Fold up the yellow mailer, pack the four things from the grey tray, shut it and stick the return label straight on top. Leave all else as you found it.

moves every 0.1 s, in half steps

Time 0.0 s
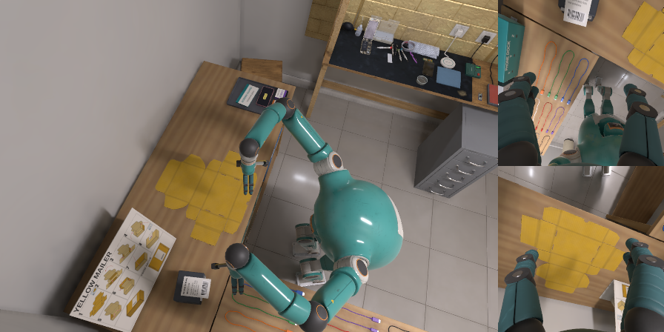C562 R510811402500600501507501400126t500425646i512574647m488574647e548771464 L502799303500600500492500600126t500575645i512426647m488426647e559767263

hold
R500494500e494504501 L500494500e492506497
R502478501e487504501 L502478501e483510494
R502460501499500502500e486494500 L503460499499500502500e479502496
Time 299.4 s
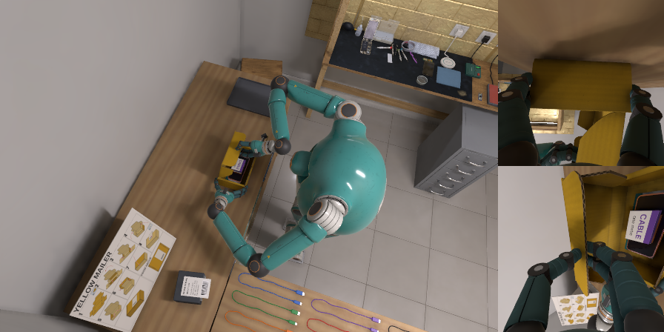C562 R501824443421556526553583483000t500494643i512507646m488507647e547780502 L492864418527553580405500531126t500579643i512424645m488423644e523825312

R500500500500500500500t500524486m500475484
hold
hold
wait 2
R498504499t500513494i500486493m500486493 Lt500469509i500526507m500524508
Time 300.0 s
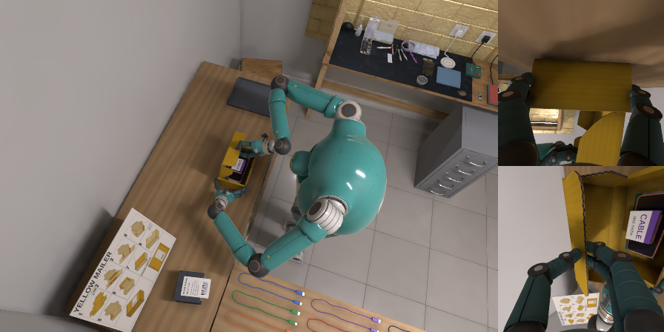C562 R501824443421555526552583483000t500493643i512507646m488507646e547780502 L492864418527553580405500531126t500579643i512424646m488423644e523825312

R498508499498500496500t500499500i500499500m500499500 Lt500467509i500527507m500525508
R498510499499500494500t500499500i500501500m500501500
Rt500498500i500503500m500503500 Lt500470508i500525506m500524507
Rt500497500i500503499m500503499 Lm500523507
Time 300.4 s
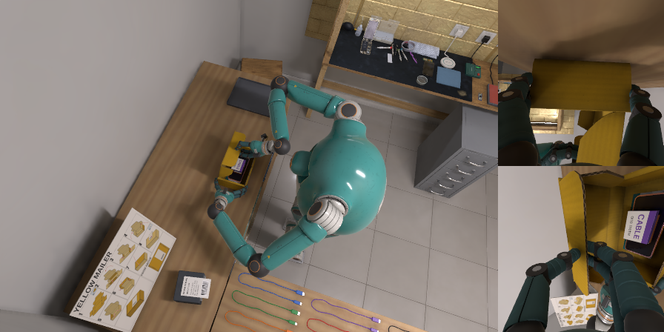C562 R501825443422557526554582482001t500491644i512509647m488509647e547780502 L492864418526553580405500531126t500578643i512424646m488423644e523825312

Rt500491500i500509499m500510499 Lt500472508i500523506m500522507
Rt500480501i500517500m500517500 Lt500475508i500521506m500520507
Rt500474501i500518501m500518501 Lt500476507i500520506m500518506
Rt500477500m500513500 Lt500477507i500519506
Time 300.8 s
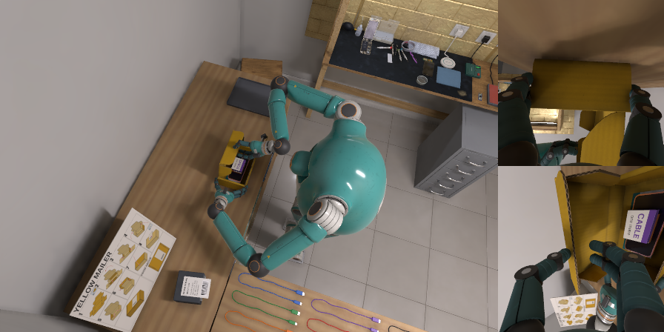C562 R501825443422557526554582482034t500472645i512523646m488524647e547780502 L492864418526553580405500531126t500579643i512425645m488423644e523825312

Rt500485499 Lt500478507m500517506
Rt500500501i500503500 Li500519506
Rt500507501m500501500 Lt500479507i500518506m500516506
Rt500508501 Lt500476508i500521506m500519507
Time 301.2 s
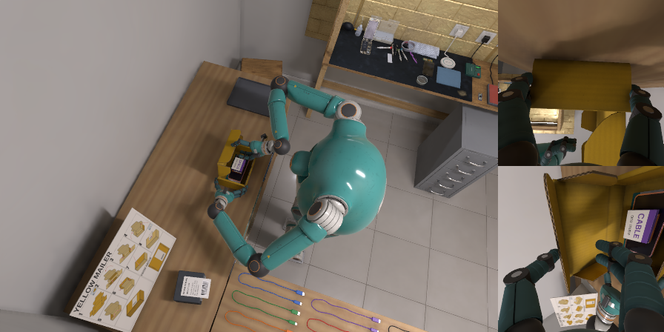C562 R501825443422557526554582482052t500460645i512529647m488530646e547780502 L492864418527553580405500531126t500579643i512424646m488422644e523825312

Rt500507500 Lt500472508i500524506m500522507
Rt500505500
Lt500473508i500523506
Rt500503500 Lt500472508
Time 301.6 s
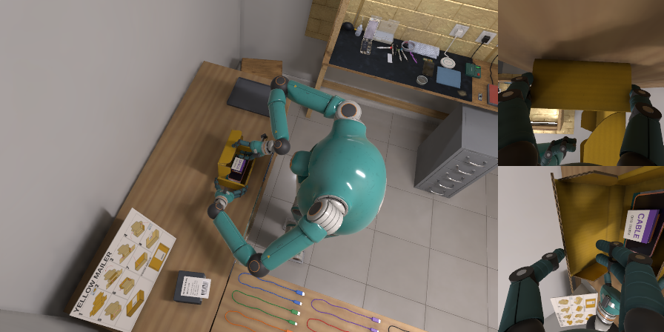C562 R501825443422557526554582482045t500467646i512530647m488530647e547780502 L492864418527553580405500531126t500579643i512425646m488423645e523825312

hold
hold
hold
R503496499498500496500t500501500
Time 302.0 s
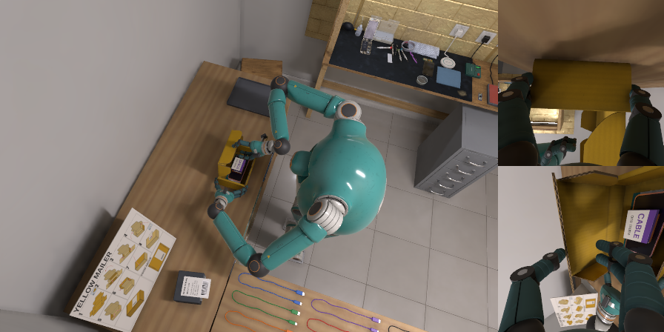C562 R501825443422557526554582482044t500469646i512530647m488530647e547780502 L492864418527553580405500531126t500579643i512425646m488423645e523825312

R507486497496500488500
R511474497494500480500t500500499
R515464495490500470500t500499500e506450509
R515456495489500465500t500498500e510434511
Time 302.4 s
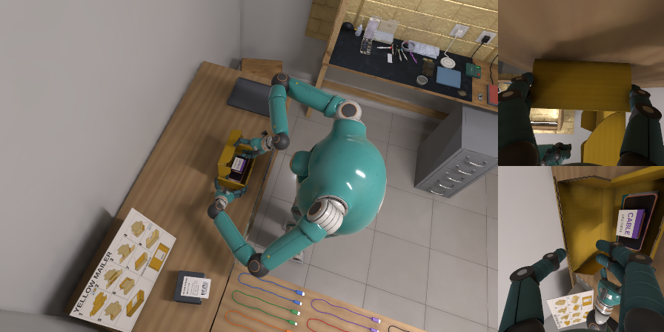C562 R503821442429566524563575479044t500469645i512530647m488530647e548775503 L492864418527553580405500531126t500579643i512425646m488423645e523825312

R508452498487500464500t500499500e511444512
R496454502487498464500t500501500e510464511
R482456506488498462500t500501500e506476506
R471460508488500462500
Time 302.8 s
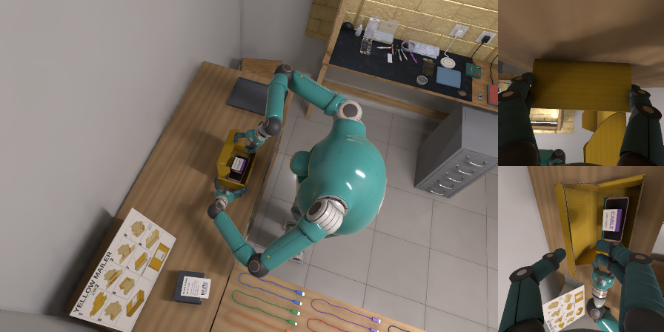C562 R503811442453587516582550473044t500469645i512530647m488530647e550765505 L492864418527553580405500531126t500579643i512425646m488423645e523826312

R463468510487500464500
R457482513487500464500
R454496516487500464500
R454510516487498464500
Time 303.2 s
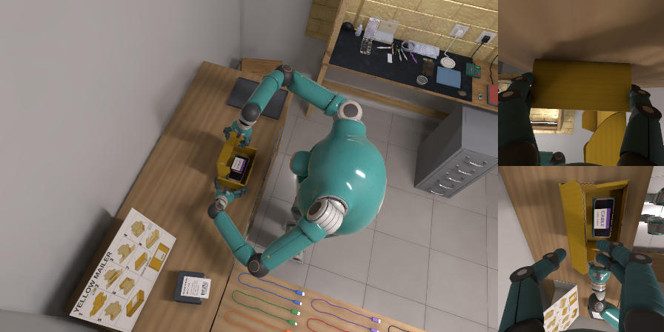C562 R497806444475596508592526469044t500469645i512530647m488530647e548764502 L492864418527553580405500531126t500579643i512425646m488423645e523825312

R454520516489498465500
R455524515489500465500
R455526515489500465500
R464522513491500473500
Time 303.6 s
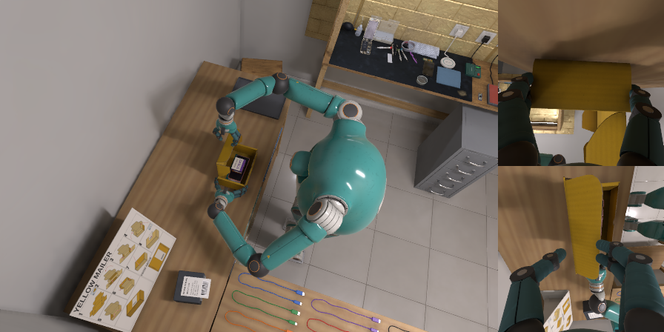C562 R487811447506600498595494469044t500469645i512530647m488530647e542768492 L492864418527553580405500531126t500579643i512425646m488423645e523825312

R479514508495500485500
R493506503499500494500
R499502502
Li500524507m500521507
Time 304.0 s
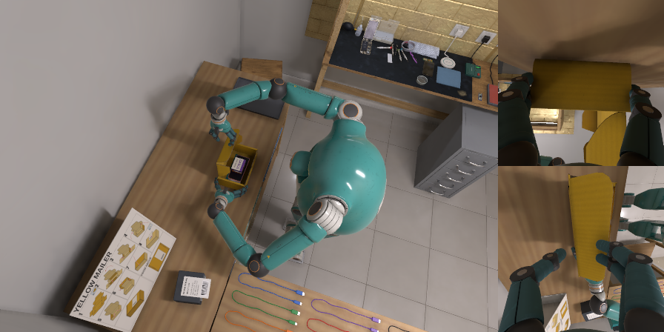C562 R484813448513599496594486470044t500469645i512530647m488530647e540769488 L492864418527553580405500531126t500579643i512425646m488423645e523825312

hold
hold
R502522504
R506542506500498500500 Lt500473508i500523506m500520507
R511552502
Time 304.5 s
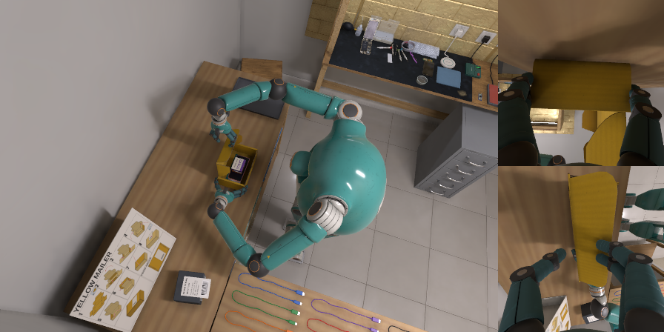C562 R485817449513599496594486470044t500469645i512530647m488530647e541771490 L492864418527553580405500531126t500579643i512425646m488423644e523826312

R515546498499500497500 Lt500475508m500519506
R517546496497500489500
R517544496494500482500 Li500522506
R522542495495500485500
